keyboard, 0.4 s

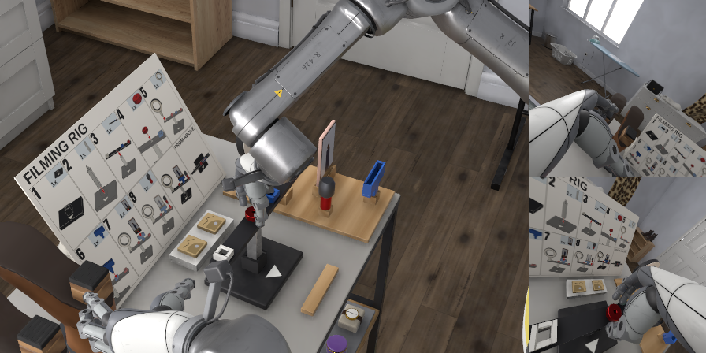R -20 914 978, 1 100 0, -32 0 95, 41, tips 14 22 134, 25 79 135, 7 80 135, -11 45 69. L -158 742 639, -15 43 89, 97 -12 22, 104, tips 9 10 133, 25 -112 135, 6 -113 135, -11 -113 131. Base. Camera 1072, 0 65 76, 100 0 0

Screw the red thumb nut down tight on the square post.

R> f1 q46 x6 thumb 1 5 0 index 0 -4 0 middle 0 -4 0 ring 0 -1 2
